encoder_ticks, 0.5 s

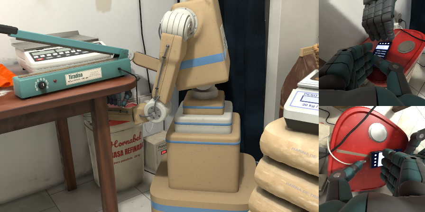R joints 18 24 109 43 -98 -48, 506 -230 494, 16 34 -92, 38 84 38, 57, tips 0 -43 180, 43 40 183, 14 40 183, -14 40 183, -43 40 183. L joints 23 -2 77 70 -70 -19, 556 -77 498, 21 -93 -29, -92 -9 -38, 0, tips 0 10 180, 43 -8 184, 14 -8 184, -14 -8 184, -43 -8 184. Torso joints 221. Camera -139 1586 1120, 21 -92 -33, -98 -20 -5
2249,2324,3288,2541,935,1505,57,0,-43,180,43,40,183,14,40,183,-14,40,183,-43,40,183,2313,2020,2927,2848,1249,1828,0,0,10,180,43,-8,184,14,-8,184,-14,-8,184,-43,-8,184,221

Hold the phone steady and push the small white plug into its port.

2255,2312,3286,2530,929,1504,58,0,-43,180,43,40,183,14,40,183,-14,40,183,-43,40,183,2313,2020,2924,2849,1250,1826,0,0,9,179,43,-7,183,14,-7,183,-14,-7,183,-43,-7,183,221
